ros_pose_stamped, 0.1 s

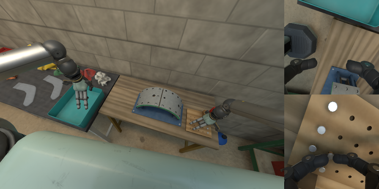R 475 -424 829, 1 0 -100, -42 91 -1, 6, tips 0 -14 129, 23 102 129, 0 10 131, -23 103 129. L 434 414 1094, 0 -1 -100, 99 10 0, 45, tips 0 33 129, 23 -103 129, 0 -31 131, -23 -102 130. Base. Head 10 56. Camera 125 13 1649, 55 10 -83, 17 -98 0
right_pose: {position: {x: 0.4747, y: -0.4243, z: 0.8289}, orientation: {x: -0.214, y: 0.977, z: -0.002, w: 0.002}}
right_gripper: {position: 0.0058}
right_thumb: {thumb_x: 0.0000, thumb_y: -0.0140, thumb_z: 0.1291}
right_index: {index_x: 0.0230, index_y: 0.1023, index_z: 0.1293}
right_middle: {middle_x: 0.0000, middle_y: 0.0095, middle_z: 0.1307}
right_ring: {ring_x: -0.0230, ring_y: 0.1025, ring_z: 0.1291}
left_pose: {position: {x: 0.4341, y: 0.4136, z: 1.0943}, orientation: {x: 0.670, y: 0.743, z: -0.003, w: 0.005}}
left_gripper: {position: 0.0455}
left_thumb: {thumb_x: 0.0000, thumb_y: 0.0325, thumb_z: 0.1292}
left_index: {index_x: 0.0230, index_y: -0.1028, index_z: 0.1291}
left_middle: {middle_x: 0.0000, middle_y: -0.0306, middle_z: 0.1306}
left_ring: {ring_x: -0.0230, ring_y: -0.1021, ring_z: 0.1295}
base: {forward: 0.0000, left: 0.0000, turn_left: 0.000}
head: {pan: 0.174, tilt: 0.977}

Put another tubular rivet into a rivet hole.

right_pose: {position: {x: 0.4748, y: -0.4244, z: 0.8310}, orientation: {x: -0.214, y: 0.977, z: -0.002, w: 0.002}}
right_gripper: {position: 0.0000}
right_thumb: {thumb_x: 0.0000, thumb_y: -0.0120, thumb_z: 0.1272}
right_index: {index_x: 0.0230, index_y: 0.0959, index_z: 0.1345}
right_middle: {middle_x: 0.0000, middle_y: 0.0052, middle_z: 0.1285}
right_ring: {ring_x: -0.0230, ring_y: 0.0962, ring_z: 0.1343}
left_pose: {position: {x: 0.4344, y: 0.4133, z: 1.0943}, orientation: {x: 0.670, y: 0.743, z: -0.004, w: 0.005}}
left_gripper: {position: 0.0453}
left_thumb: {thumb_x: 0.0000, thumb_y: 0.0325, thumb_z: 0.1294}
left_index: {index_x: 0.0230, index_y: -0.1030, index_z: 0.1290}
left_middle: {middle_x: 0.0000, middle_y: -0.0313, middle_z: 0.1313}
left_ring: {ring_x: -0.0230, ring_y: -0.1023, ring_z: 0.1293}
base: {forward: -0.0001, left: 0.0000, turn_left: 0.000}
